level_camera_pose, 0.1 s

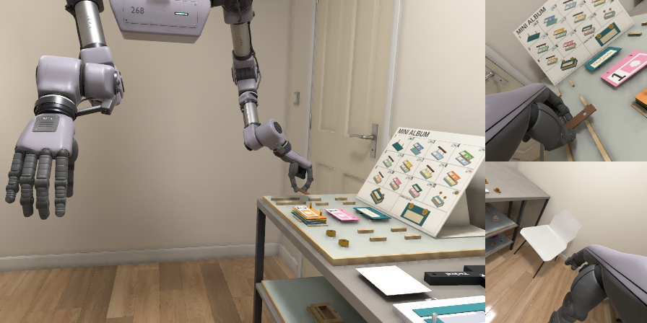R -287 162 602, 0 100 0, 23 0 -97, 96, tips 15 -12 123, 26 105 124, 5 106 125, -16 106 122, -40 102 103. L 207 286 1296, 4 100 1, -98 4 -21, 12, tips 15 -33 124, 22 -60 125, 5 -59 125, -12 -42 58, -27 -38 53. Base. Camera 1154, 0 15 99, 100 -3 0
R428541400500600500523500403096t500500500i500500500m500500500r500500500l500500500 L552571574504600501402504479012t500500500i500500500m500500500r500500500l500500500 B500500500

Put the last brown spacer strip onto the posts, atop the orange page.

L553567563504600501402504480000t501493498i500503499m500504498r500500499
